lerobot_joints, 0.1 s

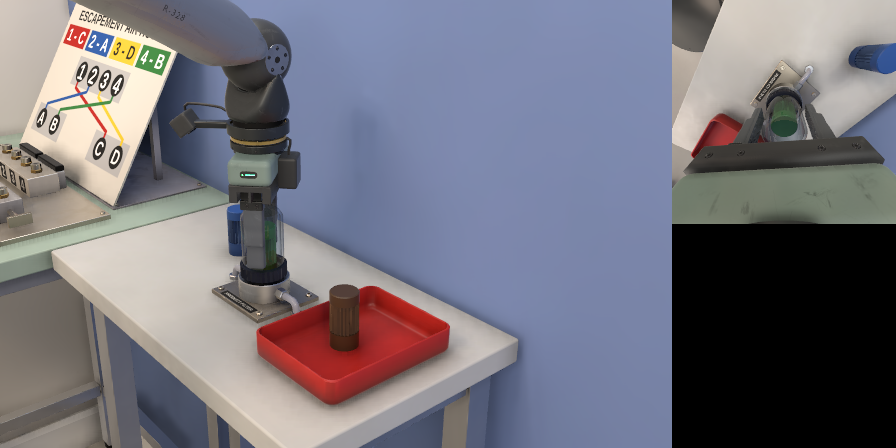R joints -21 34 -14 86 9 61 51, 601 114 69, 0 0 -100, 72 69 0, 60. Torso joints 414. Camera 130 -588 444, 59 71 -38, 77 -64 0
{"j1.pos": -21.2, "j2.pos": 34.4, "j3.pos": -14.3, "j4.pos": 86.2, "j5.pos": 9.3, "j6.pos": 60.6, "j7.pos": 51.1, "grip.pos": 55, "t1.pos": 413.6}

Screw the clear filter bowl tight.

{"j1.pos": -17.2, "j2.pos": 34.0, "j3.pos": -8.3, "j4.pos": 86.2, "j5.pos": 5.4, "j6.pos": 60.3, "j7.pos": 28.5, "grip.pos": 55, "t1.pos": 413.6}
